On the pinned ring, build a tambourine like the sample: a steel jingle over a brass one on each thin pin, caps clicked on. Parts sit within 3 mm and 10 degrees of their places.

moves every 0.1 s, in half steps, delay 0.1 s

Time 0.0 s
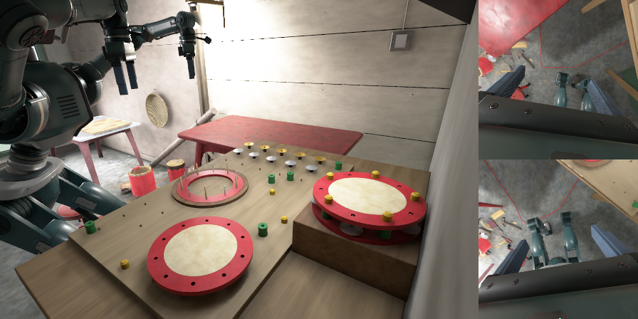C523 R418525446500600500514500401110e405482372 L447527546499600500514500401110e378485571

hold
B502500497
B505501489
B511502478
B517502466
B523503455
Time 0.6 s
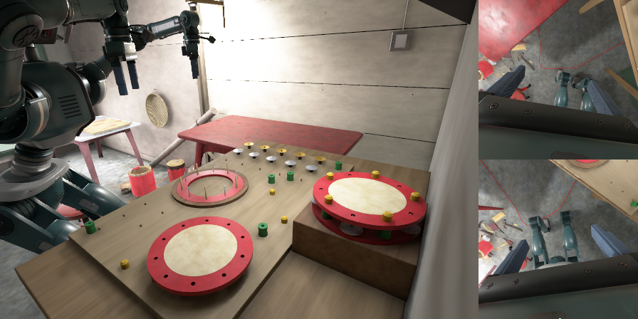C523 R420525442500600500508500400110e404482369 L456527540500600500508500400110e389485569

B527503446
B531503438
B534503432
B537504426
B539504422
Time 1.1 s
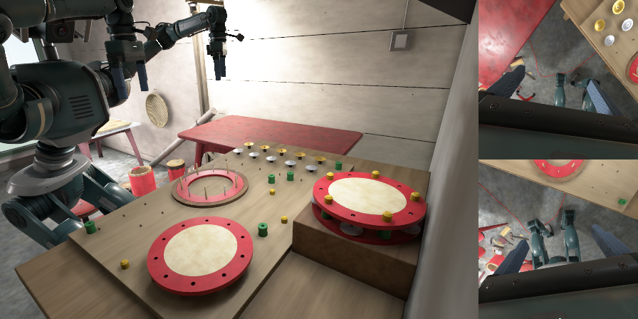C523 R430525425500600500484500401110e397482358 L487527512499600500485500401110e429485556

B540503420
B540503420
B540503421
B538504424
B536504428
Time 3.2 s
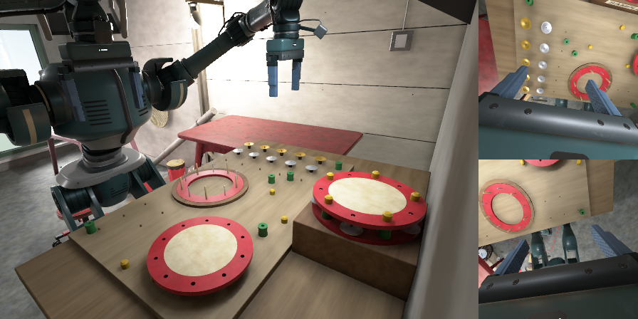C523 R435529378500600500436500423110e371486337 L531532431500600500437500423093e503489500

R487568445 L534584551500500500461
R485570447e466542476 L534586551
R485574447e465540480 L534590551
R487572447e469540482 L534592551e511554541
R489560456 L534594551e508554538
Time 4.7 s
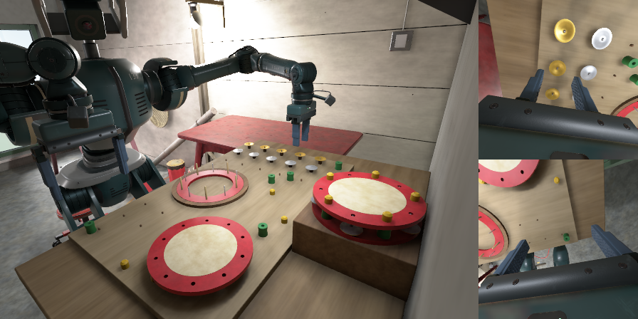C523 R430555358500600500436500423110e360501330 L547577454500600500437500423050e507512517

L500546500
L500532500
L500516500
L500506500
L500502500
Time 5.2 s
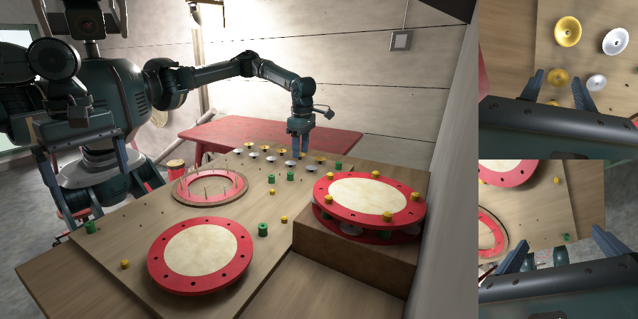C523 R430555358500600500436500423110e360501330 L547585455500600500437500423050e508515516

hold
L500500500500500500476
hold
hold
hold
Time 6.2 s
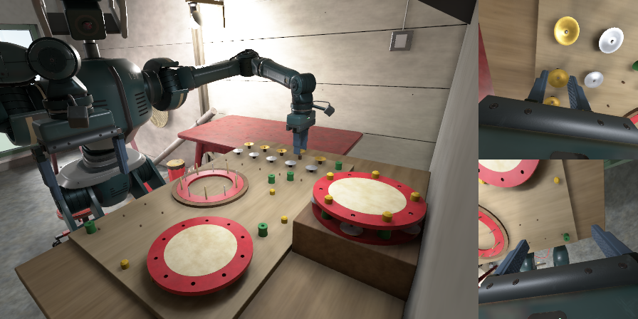C523 R430555358500600500436500423110e360501330 L546581454500600500437500423035e507513517

L442476460
L424482448e501478484
L416488445
L416490445
L416494443
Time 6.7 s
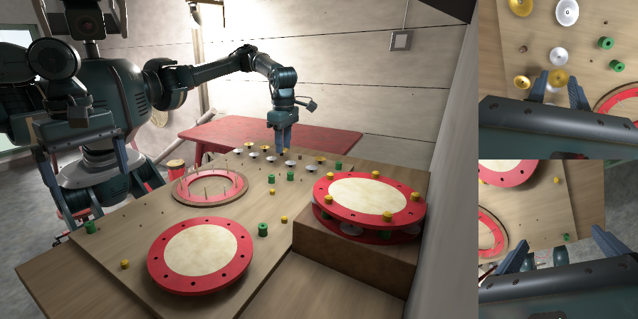C523 R430555358500600500436500423110e360501330 L527576441500600500437500423035e508509512

L416498443
L416500443
L416500445e505482446
L416502445e503478438
L420502446e501482437
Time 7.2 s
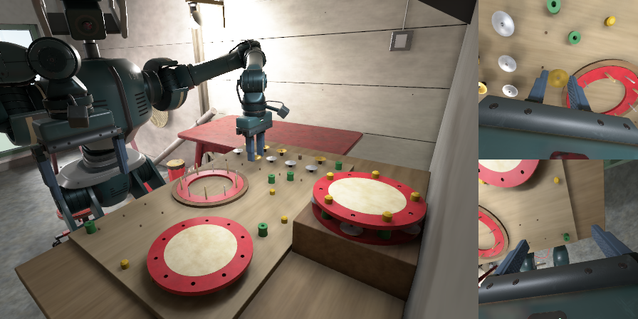C523 R430555358500600500436500423110e360501330 L505576426501600500437500423035e509505499

L435502456500500502500e499488445
L453502467
L474502483
hold
L500500500
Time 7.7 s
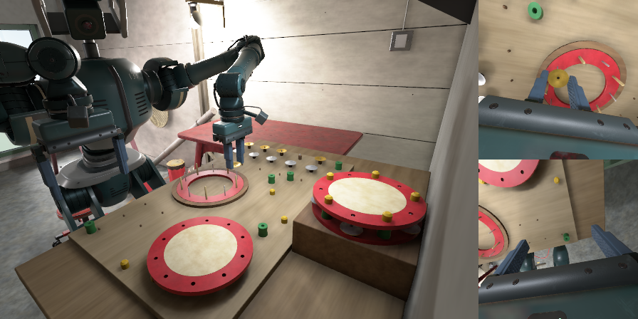C523 R430555358500600500436500423110e360501330 L494576419500600500437500422035e509503490

hold
L502502500
L504512501
L506524499
L504526499
L502522500
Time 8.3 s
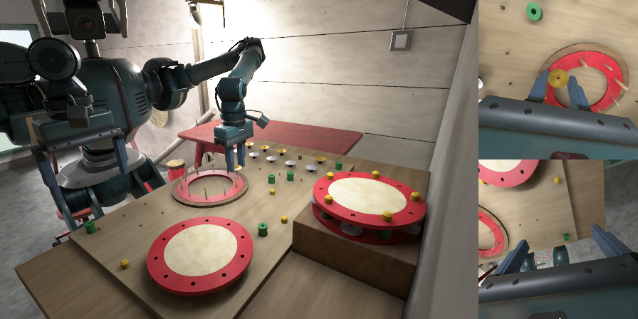C523 R430555358500600500436500423110e360501330 L495580418500600500437500423035e510505489

L500524500
L500530500
L500528500
L500522500
L500512500
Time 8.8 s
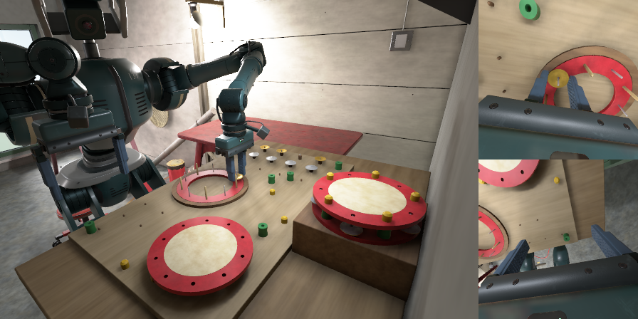C523 R430555358500600500436500423110e360501330 L495587419500600500437500423035e510508488

hold
hold
L500500500500500500510
L500500500500500500509
hold
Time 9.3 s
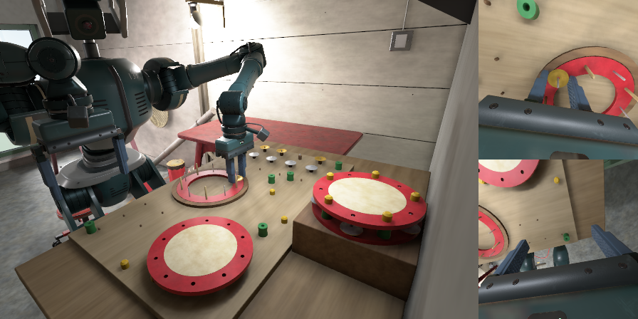C523 R430555358500600500436500423110e360501330 L495587419500600500437500423044e511508488

hold
L500492500
L500476500
L502458502
L503446505e492470513
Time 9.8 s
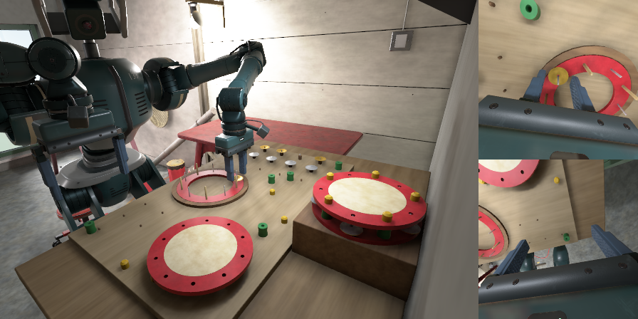C523 R430555358500600500436500423110e360501330 L495581419500600500437500423044e510506489

L513452517500500500506
L532468538
L551484559
L562490574
L569492581
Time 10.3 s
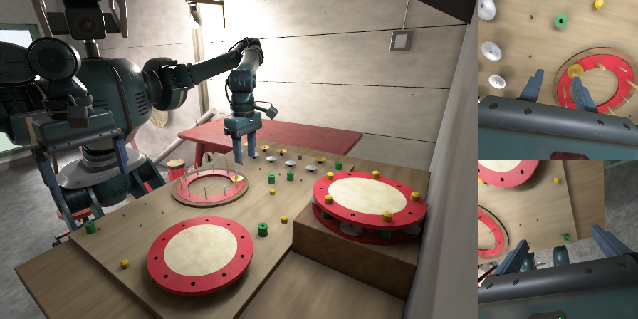C523 R430555358500600500436500423110e360501330 L504574430500600499437499423050e509505504

L571494583e484518582
L571498583e481520576
L569500583e478520571
L571500583502500498500e479526563
L571502581e478526557
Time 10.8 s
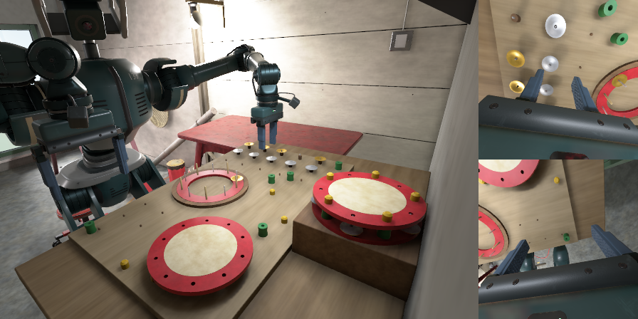C523 R430555358500600500436500423110e360501330 L523574452500600500437499423050e504511524

L562504574e480522547
L549502557e484516534
L530500536
hold
L504500503
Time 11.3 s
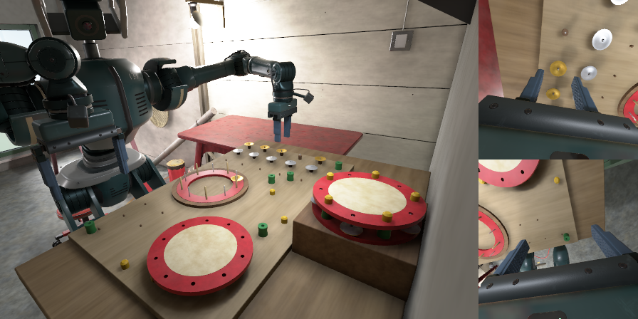C523 R430555358500600500436500423110e360501330 L534574465500600500437500423050e500515532

L500500500
hold
L498512500
L496530499
L494544499
L496548497
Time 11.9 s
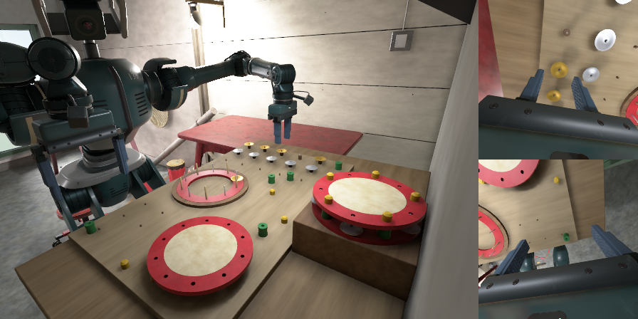C523 R430555358500600500436500423110e360501330 L533578465500600500437500423050e501516532

L500540498
L502526500
hold
L500504500
hold
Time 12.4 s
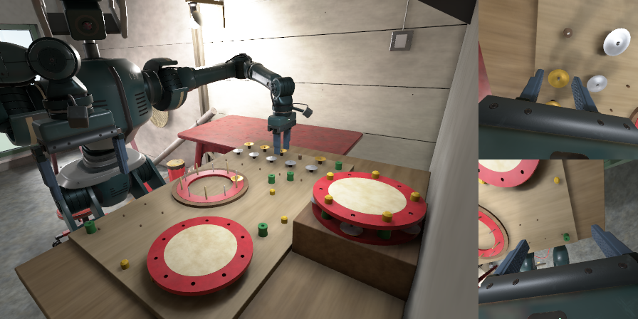C523 R430555358500600500436500423110e360501330 L533586465500600500437500423050e501518531

L500500500498500500476
hold
hold
hold
hold
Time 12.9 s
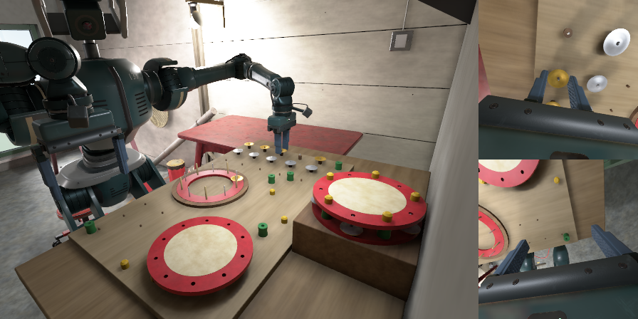C523 R430555358500600500436500423110e360501330 L533586465500600500437500423035e501518532

hold
L500492500
L500476500
L491466492
L475466477
L455472456e510476475
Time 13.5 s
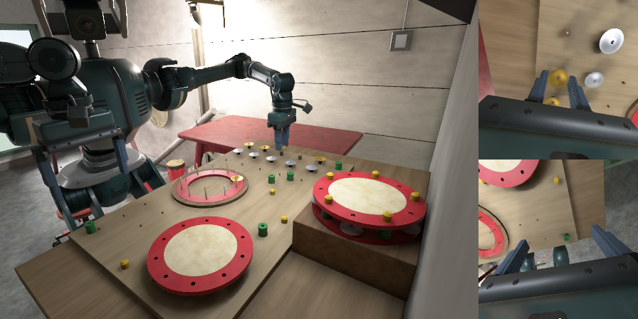C523 R430555358500600500436500423110e360501330 L532581464500600499437500422035e501517531

L434480436502500500500
L422488424
L418492421
L419494419e522470433
L417494419e519468424
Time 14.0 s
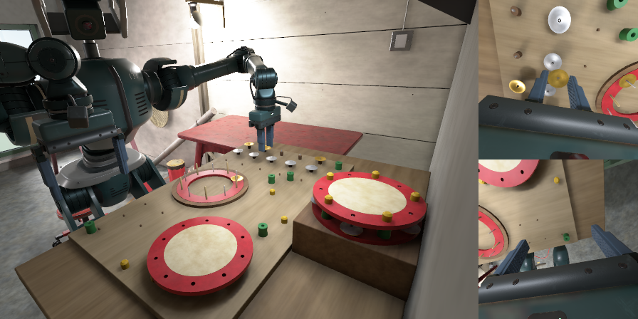C523 R430555358500600500436500423110e360501330 L514576446501600501437501422035e506509517

L416496421e516472418
L418498421e512474409
L419498419e506474404
L419500419e501478399
L418500421e495484398
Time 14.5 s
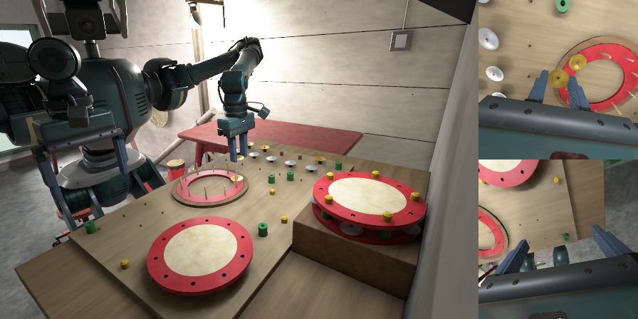C523 R430555358500600500436500423110e360501330 L492575424501600501437501422035e509502492

L418502421e487486396
L419502419e480490395
L419502419e471492396
L427502429e469494409
L442502445
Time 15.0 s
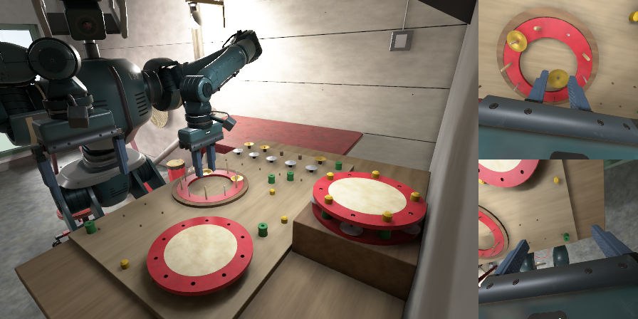C523 R430555358500600500436500423110e360501330 L470576403501600501437501423035e502499464

L465500466
L484500485
L496500497500500502500
hold
hold
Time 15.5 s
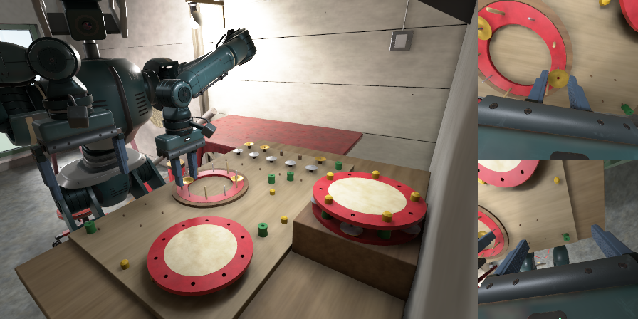C523 R430555358500600500436500423110e360501330 L464576397500600500437500422035e500499459

hold
L502512498
L502524498
L502526498
L500520500
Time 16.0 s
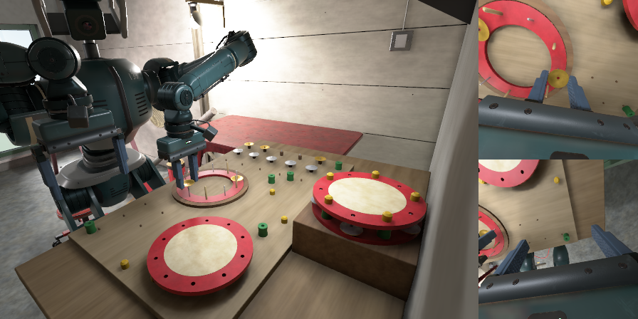C523 R430555358500600500436500423110e360501330 L464579397500600500437500422035e501501458

L500524500
L500532500
L500530500
L500522500
hold
